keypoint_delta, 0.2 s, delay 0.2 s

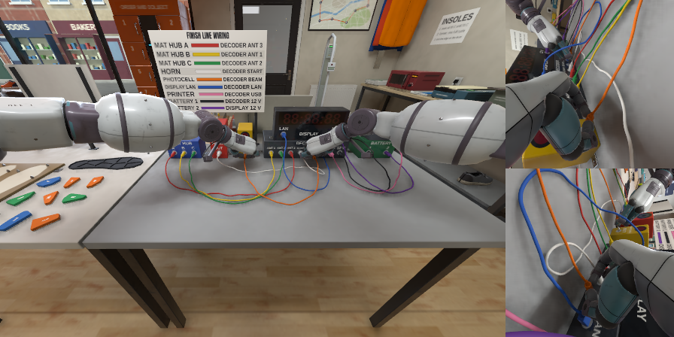R 265 358 655, 11 74 67, -99 12 3, 0, tips 24 44 133, 28 72 136, 9 56 79. L -34 360 653, -1 75 66, -100 0 -2, 0, tips 24 -44 133, 27 -73 135, 9 -56 78. Base. Head 0 33. Camera 393, 0 55 84, 100 0 0

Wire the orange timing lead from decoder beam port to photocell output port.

R499501509501500500501500500t502511495i501489494m500500500 L500500510t501493497i502507496m500501500 B500500500
